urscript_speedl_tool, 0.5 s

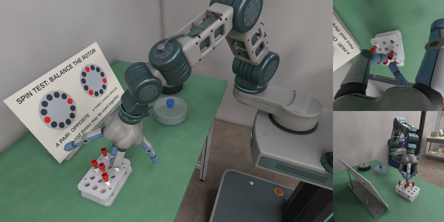R -169 502 390, -41 91 -5, 13 0 -99, 12, tips 0 -17 155, 122 0 140, 0 14 153, -122 0 140. Camera 610, -2 65 76, 100 4 0

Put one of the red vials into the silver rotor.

speedl(in_tool([0.014, 0.001, 0.029, 0.00, 0.00, 0.00]), a=5)
rq_move(210)
set_thumb([0.000, 0.000, 0.000])
set_index([0.002, 0.000, 0.001])
set_middle([0.000, 0.000, 0.000])
set_ring([-0.002, 0.000, 0.001])
